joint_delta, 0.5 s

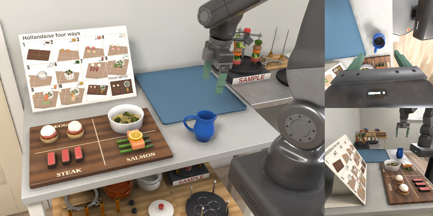R joints -26 14 112 4 52 117, 372 95 226, 0 6 -100, -100 7 0, 90. Torso joints 517. Base. Camera -384 551 696, 78 -30 -55, -34 -94 3

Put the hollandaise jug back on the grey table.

done
